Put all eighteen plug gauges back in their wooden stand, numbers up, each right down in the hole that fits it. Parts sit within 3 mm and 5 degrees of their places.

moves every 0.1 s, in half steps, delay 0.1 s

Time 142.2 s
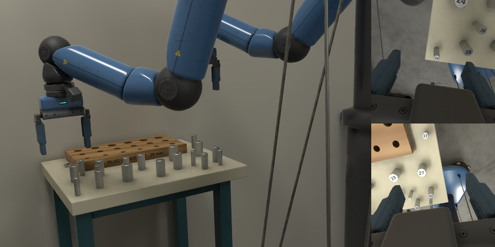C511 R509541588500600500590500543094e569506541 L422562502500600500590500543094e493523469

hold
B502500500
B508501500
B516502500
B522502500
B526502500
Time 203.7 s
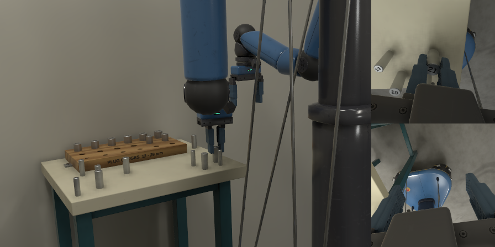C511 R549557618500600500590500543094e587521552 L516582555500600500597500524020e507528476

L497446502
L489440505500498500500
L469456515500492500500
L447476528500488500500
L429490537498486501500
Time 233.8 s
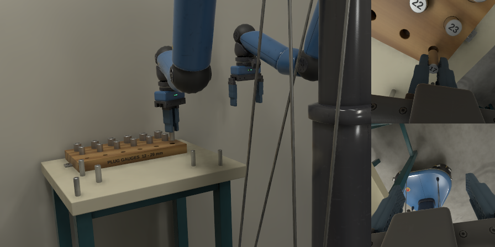C511 R549557618500600500590500543094e587521552 L484572588501600500566500575016e500520510

L500510500
L498520501
L498528501
L500530500
L500524500
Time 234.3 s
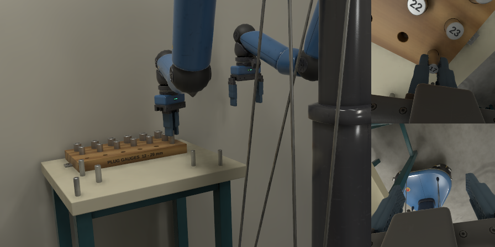C511 R548557618500600500590500543094e587521552 L484576589501600500566500575016e500520510

L500518500501500502512
L500510500
L500504500500500500500
hold
hold
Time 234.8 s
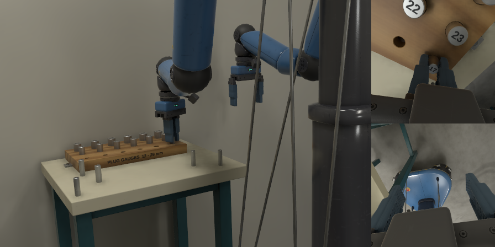C511 R549557618500600500590500543094e587521552 L484580589500600500566500575019e500520510

hold
hold
hold
hold
hold
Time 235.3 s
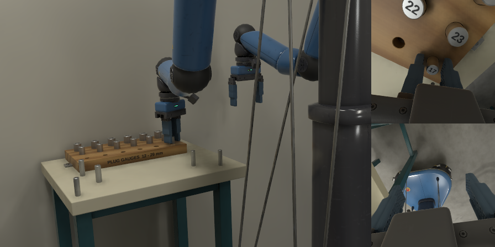C511 R549557618500600500590500543094e587521552 L484581589500600500566500575028e500520510

L500488500
L500474500
L502470499
L499474494
L488484481
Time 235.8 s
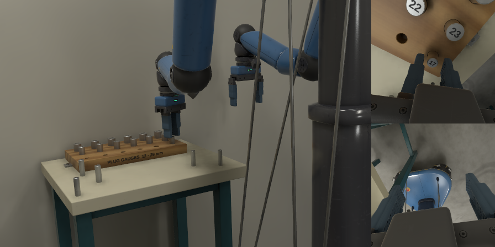C511 R548557618500600500590500543094e587521552 L484575588500600500566500575028e500520510

L474494466500502500500
L461498444500506500500
L450500427500506500500
L443500420500506500500
L442500418498506501500
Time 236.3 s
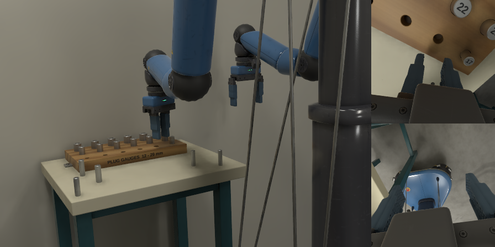C511 R548557618500600500590500543094e587521552 L474574575500600500569500573028e499523501

L442500418498506501500
L442500418500506500500
L442500418500506500500
L443500420498508501500
L442500418498508501500
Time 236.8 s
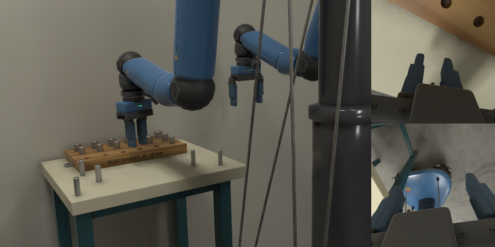C511 R549557618500600500590500543094e587521552 L458574552501600501573499568028e500527486

L442500418498506501500
L442500418498506501500
L445502419498506501500
L447500427499506503500
L454500437
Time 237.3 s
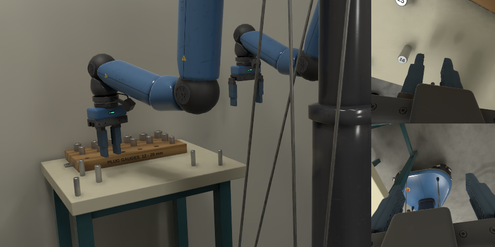C511 R549557618500600500590500543094e587521552 L442574530501600500577499563028e502527479

L468500456498504501500
L483500477
hold
hold
hold
